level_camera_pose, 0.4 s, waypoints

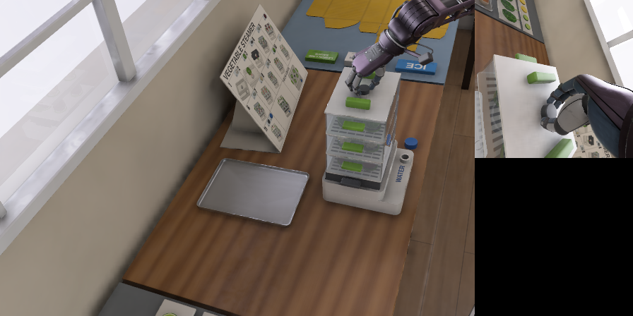R 206 745 1012, -7 97 25, -97 0 -26, 22, tips 13 22 104, 20 56 105, 5 57 105, -8 35 47, -19 35 43. Base. Camera 1057, -9 67 73, 99 13 0
R551686503493597525403500474022t500500500i500500500m500500500r500500500l500500500 B500500500

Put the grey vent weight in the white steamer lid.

R553681503493597525404500471045t500487500i500513500m500512500r500499503l500499502
